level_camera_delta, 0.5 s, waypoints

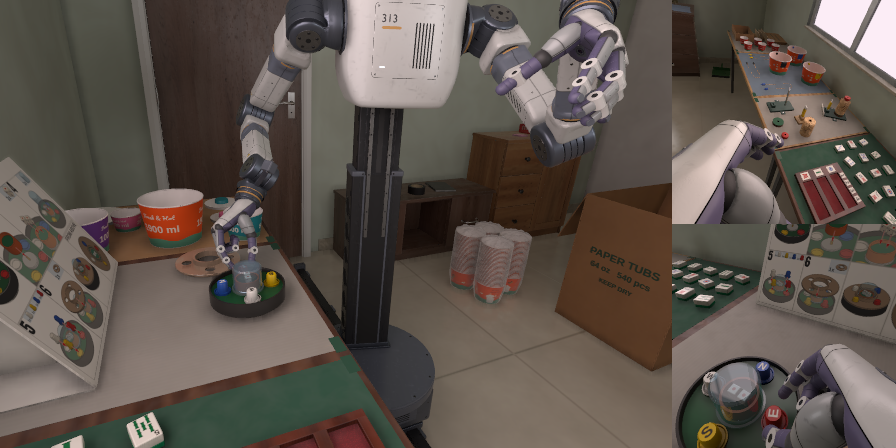R -191 378 738, 32 81 -48, -83 -1 -56, 17, tips 15 24 125, 16 69 125, 7 43 73, -10 39 65, -21 38 58. L 242 16 488, -71 67 -20, -32 -5 95, 96, tips 15 12 123, 21 -106 124, 4 -106 125, -13 -107 122, -28 -104 102. Base. Camera 1200, 1 36 93, 100 -3 0

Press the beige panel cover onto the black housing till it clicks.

R426484575532456538500t500500500i500500500m499501502r500501501l500500501 L500500500 B500500500
